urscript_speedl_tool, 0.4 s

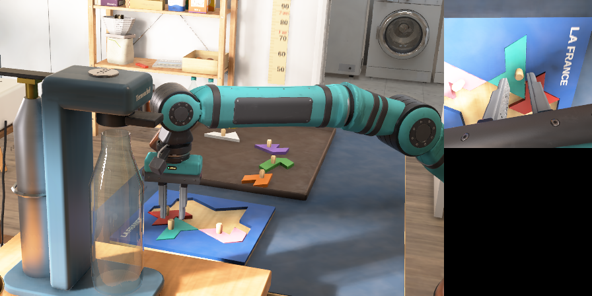R -77 582 1241, 0 100 1, -100 0 7, 27. Camera 633, 1 33 94, 100 -4 0

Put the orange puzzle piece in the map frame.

speedl(in_tool([-0.189, -0.110, -0.037, 0.00, 0.00, -0.13]), a=5)
rq_move(193)
